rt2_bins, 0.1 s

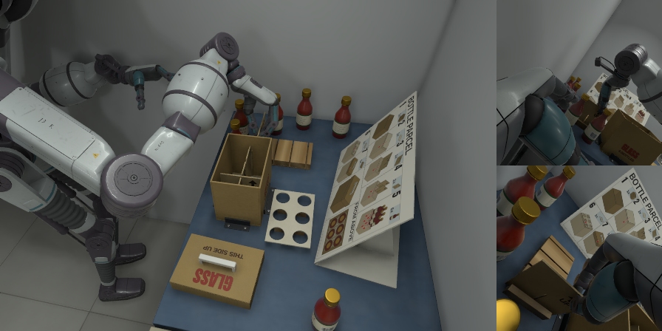R 694 -180 120, -11 -30 -95, 92 -40 2, 0, tips 21 47 152, 29 66 153, 6 66 154. L 407 46 144, 29 -91 -28, -94 -23 -24, 119, tips 21 13 152, 30 -130 154, 6 -130 154. Camera 528 -943 776, 11 69 -72, 98 -20 -3

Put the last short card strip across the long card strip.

0 128 128 142 128 128 130 255 128 128 128 128 128 128 128 128 128 128 128 128 128 128 128 0 128 128 128 128 128 128 128 128 128
